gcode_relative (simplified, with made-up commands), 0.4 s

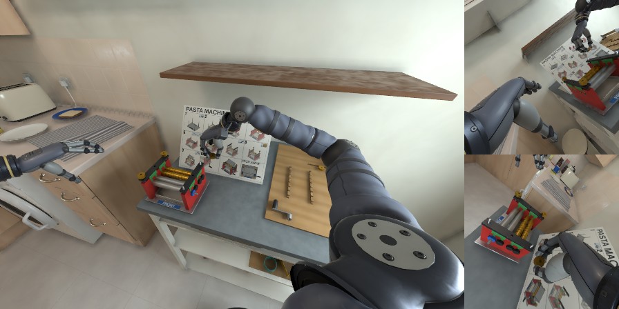R 553 -241 168, 4 -1 -100, 82 57 3, 18, tips 15 30 124, 24 62 125, 6 64 125, -10 43 56, -22 42 51. L 703 140 194, 19 -54 -82, -27 78 -57, 96, tips 15 12 123, 21 -106 124, 4 -106 125, -13 -107 122, -28 -104 102. Base. Head -33 39. Camera 122 -47 545, 65 -43 -63, -55 -84 0

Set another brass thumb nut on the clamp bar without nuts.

T1 G91 G1 X21.1 Y39.2 Z-12.8 A0.1 B1.5 C4.2 S2.4
T1 M100 (thumb) 0.8 3.6 -0.8
T1 M100 (index) -0.2 -1.7 -0.7
T1 M100 (middle) -0.5 -1.4 0.0
